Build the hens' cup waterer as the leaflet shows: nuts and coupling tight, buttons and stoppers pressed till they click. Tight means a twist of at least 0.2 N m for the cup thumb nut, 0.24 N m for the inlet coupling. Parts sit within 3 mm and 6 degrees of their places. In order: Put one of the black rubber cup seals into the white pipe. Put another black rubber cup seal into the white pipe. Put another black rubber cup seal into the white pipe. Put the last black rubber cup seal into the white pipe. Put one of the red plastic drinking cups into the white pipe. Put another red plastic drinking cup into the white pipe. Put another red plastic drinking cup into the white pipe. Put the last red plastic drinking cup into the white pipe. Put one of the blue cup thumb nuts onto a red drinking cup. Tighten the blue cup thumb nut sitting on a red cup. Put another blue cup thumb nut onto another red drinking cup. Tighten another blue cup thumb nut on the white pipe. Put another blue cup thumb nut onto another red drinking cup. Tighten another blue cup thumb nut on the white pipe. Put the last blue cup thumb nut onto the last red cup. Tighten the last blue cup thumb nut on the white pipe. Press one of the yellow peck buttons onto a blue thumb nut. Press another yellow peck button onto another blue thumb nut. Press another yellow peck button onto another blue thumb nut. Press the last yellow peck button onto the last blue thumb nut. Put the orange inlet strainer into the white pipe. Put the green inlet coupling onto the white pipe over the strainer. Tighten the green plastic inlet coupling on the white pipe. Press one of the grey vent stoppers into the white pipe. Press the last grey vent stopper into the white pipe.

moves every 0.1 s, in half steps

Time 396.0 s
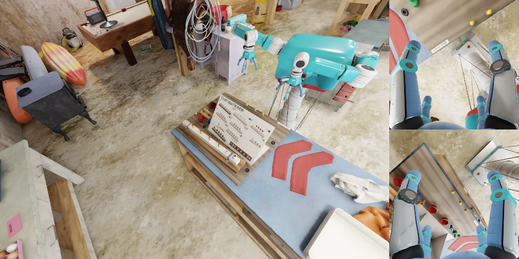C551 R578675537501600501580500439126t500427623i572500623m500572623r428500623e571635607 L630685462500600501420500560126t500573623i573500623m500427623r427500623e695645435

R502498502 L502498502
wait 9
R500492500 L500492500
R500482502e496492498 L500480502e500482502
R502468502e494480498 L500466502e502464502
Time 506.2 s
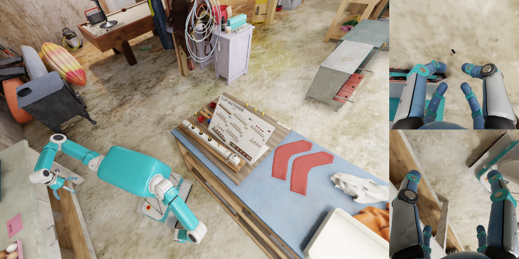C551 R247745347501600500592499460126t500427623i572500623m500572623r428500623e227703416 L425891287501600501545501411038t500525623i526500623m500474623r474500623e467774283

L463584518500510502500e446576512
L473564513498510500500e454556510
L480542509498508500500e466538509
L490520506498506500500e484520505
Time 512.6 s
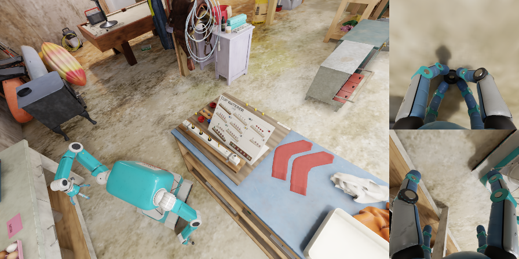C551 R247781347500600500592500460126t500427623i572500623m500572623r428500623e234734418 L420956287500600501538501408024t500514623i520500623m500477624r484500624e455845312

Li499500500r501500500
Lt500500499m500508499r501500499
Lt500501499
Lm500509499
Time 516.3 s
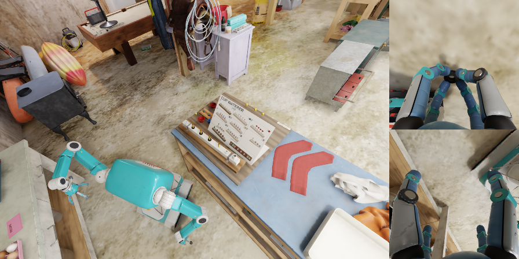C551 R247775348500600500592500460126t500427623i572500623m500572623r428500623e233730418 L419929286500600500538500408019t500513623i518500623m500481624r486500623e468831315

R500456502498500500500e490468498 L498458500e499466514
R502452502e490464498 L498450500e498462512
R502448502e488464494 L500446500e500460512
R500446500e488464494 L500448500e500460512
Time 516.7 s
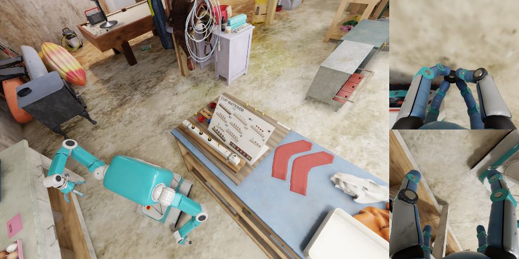C551 R248765348500600499592500460126t500427623i572500623m500572623r428500623e230722417 L419918286499600499538499408019t500513623i518500623m500481624r486500623e468823318

R500454500e490466496 L500454500e498462510
R500456502e490468496 L500456500e498462508
R500456502e490468496 L500456500e498464508
R502460500e490468496 L500460500e496464508
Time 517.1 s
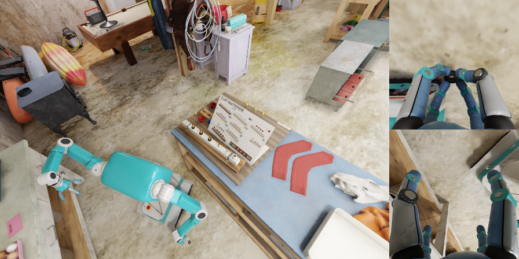C551 R247755348500600499592500460126t500427623i572500623m500572623r428500623e228715416 L419909286499600499538499408019t500513623i518500623m500481624r486500623e468814320

R502460500e490470494 L500460500e496464508
R500456500e490470494 L500456500e498462506
R500458502e490470496 L500458500e498462506
R500458502e490472494 L500458502e498462506
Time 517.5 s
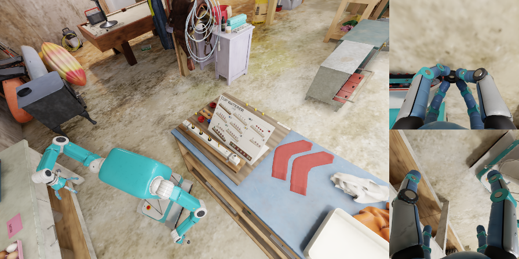C551 R248746348500600499592500460126t500427623i572500623m500572623r428500623e226708415 L419900285499600499538499408019t500513623i518500623m500481624r486500623e467806321

R500458500e490472494 L500458502e498462508
R500458500e492472494 L502458502e498462506
R500460502e492472494 L502460500e498462506
R500460502e492472494 L500460500e496462504
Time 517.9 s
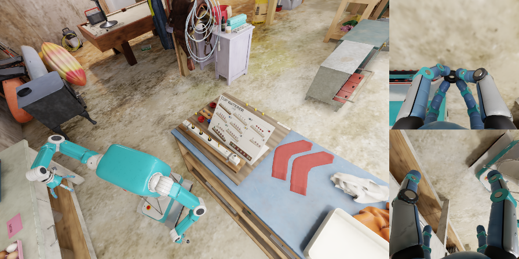C551 R247737348500600500592500460126t500427623i572500623m500572623r428500623e224702414 L419891286499600499539499408019t500513623i518500623m500481624r486500623e467798323

R500456500e492472492 L500456500t500496498i493501497m499507497r507501497e498460504
R502456500e492472492 L500456500e498460506
R502456500e492474492 L500454502e498460506
R500456500e494472492 L500454502e498460506
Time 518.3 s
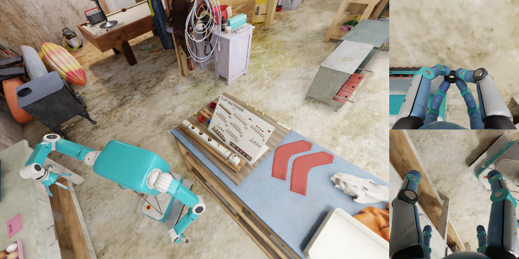C551 R248728348500600499592500460126t500427623i572500623m500572623r428500623e222696412 L419882286499600499539499408019t500513623i518500623m500481624r486500623e466789324

R500458502e496470496 L500458502e498460504
R500458502e496470496 L500460500e496462504
R500456500e496470494 L500456500e498462504
R500458500e496472494 L500456502i493501497m499506498r507501497e498462504
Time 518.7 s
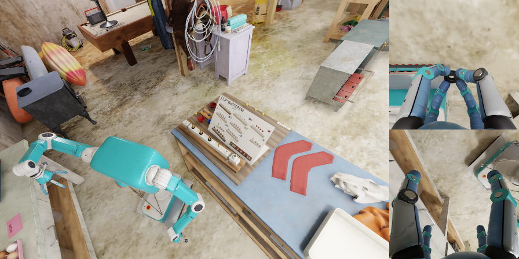C551 R247719348500600500592500460126t500427623i572500623m500572623r428500623e221690411 L419873286499600499539499408019t500513623i518500623m500481624r487500623e466780325

R500460500e496470494 L500460502i493501497m499506498r507501497e498462504
R500458500e496470494 L502460502i493501497m499506498r507501497e498462502
R500458500e498468496 L502458500i493501497m499506497r507501497e498462502
R502458500e498468496 L500458500i493501497m499506497r506501497e498462504
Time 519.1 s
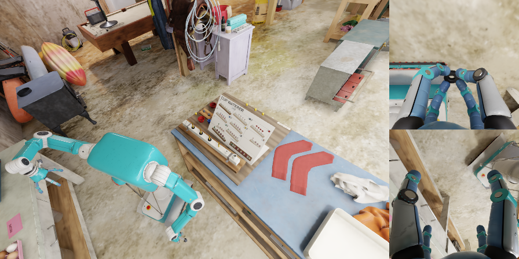C551 R247711348500600500592500460126t500427623i572500623m500572623r428500623e220683409 L419864286500600499538499408019t500513623i518500623m500481624r487500623e466772326

R502460502e498470496 L500460502i493501497m499506497r506501497e496464502
R500460500e498470496 L502460502i493501497m499506498r506501497e498462502
R500460500e498468498 L500460502i493501497m499506498r506501497e498462502
R500460500e498468498 L500460502502500500500t500495498i493501497m499506498r506501497e496462502
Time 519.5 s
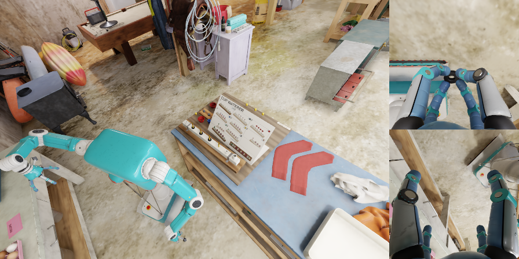C551 R247702347500600500592500460126t500427623i572500623m500572623r428500623e219676408 L419856286500600499538499408019t500513623i518500623m500480624r487500623e465763326

R500458502e498466498 L500458502i493501497m499507498r506501497e496462502
R500458502e500464498 L500456500i493501497m499507498r506501497e498460504
R500456500500500498500e500466496 L500456502t500496498i493501497m499507498r506501497e498460504
R500458500e498466496 L500458502i493501497m499507497r507501497e498460502
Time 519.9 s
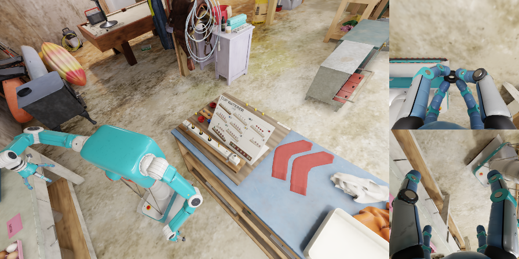C551 R247693347500600500592500460126t500427623i572500623m500572623r428500623e219668408 L419847286499600500539500408019t500512623i518500623m500481624r487500623e465755327

R500458500500500500500e500464496 L500458500i493501497m499506497r507501497e498460502
R502458500e500464496 L502458500i493501497m499506497r507501497e498460502
R502462500e500466498 L502462502i493501497m499506498r507501497e496462502
R500468502e500466502 L500468502i493501497m499506498r507501497e494464502
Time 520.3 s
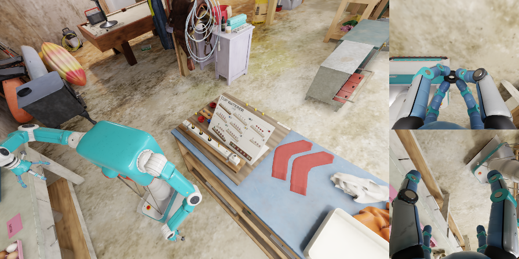C551 R247685347500600500592500460126t500427623i572500623m500572623r428500623e219661407 L420838287500600500538500408019t500512623i518500623m500481624r487500623e464746327

R500474502e500472502 L500474500i493501497m499506498r507501497e492470500
R500480500e500482498 L500480500i493501497m499506498r507501497e496478500
R500486500e500492496 L500486500i493501497m499506498r507501497e498490502
Li493501497m499506498r507501497
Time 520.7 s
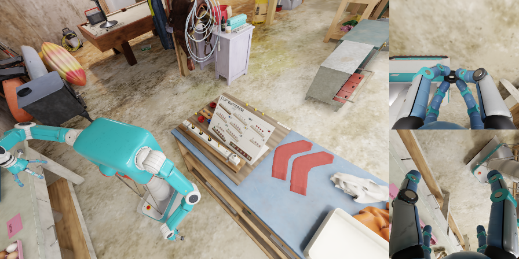C551 R247681347500600500592500460126t500427623i572500623m500572623r428500623e219656407 L420835287500600500538500408019t500512623i518500623m500480624r487500623e463741328

Li493501497m499506498r506501497
L500496502i493501497m499507498r506501497
Li493501497m499507498r507501497
L500496500i493501497m499507497r506501497
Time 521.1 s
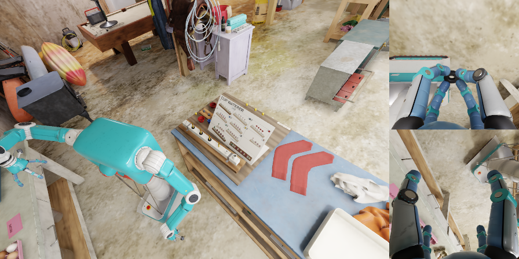C551 R247681347500600500592500460126t500427623i572500623m500572623r428500623e219657407 L420834287500600500538500408019t500512623i518500623m500481624r487500623e464741328

Li493501497m499506497r506501497
R500490502e500496496 L500490500i493502496m499506497r506501497e500492498
R500476502e498488494 L500476500i493502497m499506498r506502498e498480500
R500464502e498474494 L498462498i493502497m499506498r506502497e496468502
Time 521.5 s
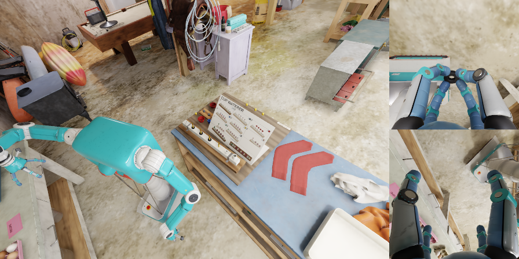C551 R247677347500600500592500461126t500427623i572500623m500572623r428500623e219655407 L419831287500600500538500408019t500512623i518500623m500481624r486500623e464739328

R500454502e500466494 L498454500t500495497i493502497m499506498r507502497e498460502
R500444500e500462490 L500444502i493502498m499506498r507502497e504456502
R502446500e500462490 L502446502t500496498i493502497m499506498r507502497e506456504
R502454502e500464496 L502454500i493501497m499506498r507501497e500460502
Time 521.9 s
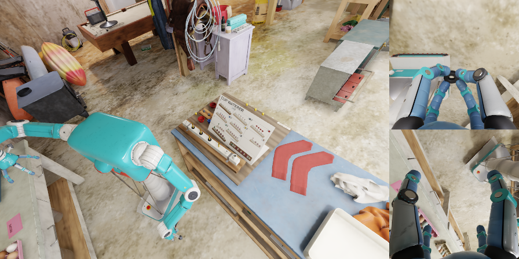C551 R247666347500600500592500460126t500427623i572500623m500572623r428500623e218647405 L419820287500600500538500408019t500512622i518500623m500480624r487500623e464730329

R500458502e500464498 L500458500i493501497m499506498r506501497e498460500
R500460500e500464498 L500460502i493502497m499506498r506502497e498460500
R500458500e500462498 L500458502i494502497m499506498r507502497e498460502
R500458502e500462498 L500458502i494502497m499507497r507501497e498460502
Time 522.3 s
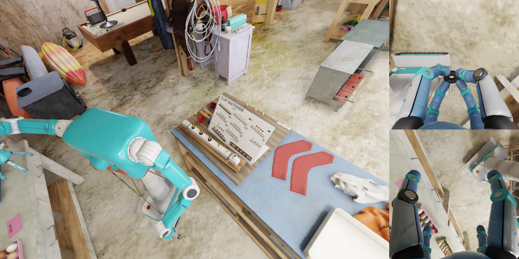C551 R247658347500600500592500460126t500427623i572500623m500572623r428500623e218639404 L419811287500600500538500408019t500512622i518500623m500480624r487500623e464721329

R500458502e500462498 L500458500i494502497m499507497r507501497e498460500
R500458500e500462498 L500458500i494501497m499507497r507501497e498460500
R500464500e500464500 L500464500i493502497m499506498r506502497e496462500
R500476500e500472502 L502476502i493502497m499506498r506502497e492470500
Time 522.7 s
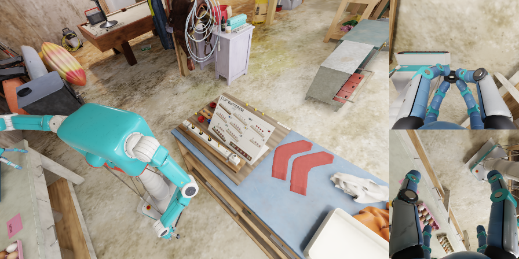C551 R247650347500600500592500460126t500427623i572500623m500572623r428500623e218631404 L419803287500600500538500408019t500512622i518500623m500481624r487500623e463712329

Li493502498m499506498r506502497
Lt500495498i493502498m499506498r507502497
Li493502498m499506498r507502497
L500496500i493502497m499506498r507502497
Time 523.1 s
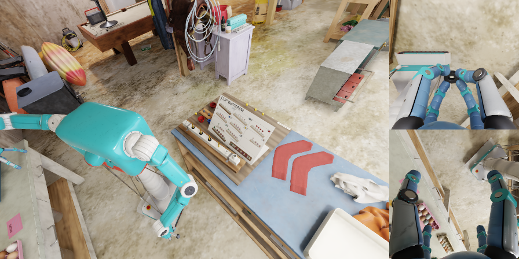C551 R247650347500600500592500460126t500427623i572500623m500572623r428500623e218630405 L420803287500600500538500408019t500512622i518500623m500480624r487500623e463710329

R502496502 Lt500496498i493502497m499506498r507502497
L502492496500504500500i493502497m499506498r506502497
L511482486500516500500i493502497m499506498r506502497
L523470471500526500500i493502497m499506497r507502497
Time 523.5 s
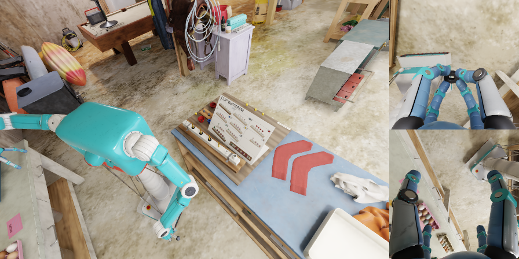C551 R247650347500600500592500460126t500427623i572500623m500572623r428500623e218630404 L421801285500600500531500405019t500512623i518500623m500480624r487500623e464709328

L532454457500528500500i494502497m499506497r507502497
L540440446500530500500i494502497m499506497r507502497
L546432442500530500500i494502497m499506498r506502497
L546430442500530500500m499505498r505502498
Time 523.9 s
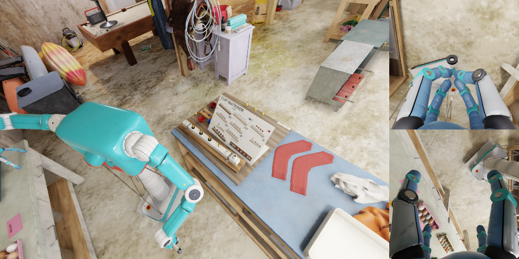C551 R247650347500600500592500460126t500427623i572500623m500572623r428500623e218630404 L430788272500600500509500400011t500509621i513500621m500485622r492500621e472701320

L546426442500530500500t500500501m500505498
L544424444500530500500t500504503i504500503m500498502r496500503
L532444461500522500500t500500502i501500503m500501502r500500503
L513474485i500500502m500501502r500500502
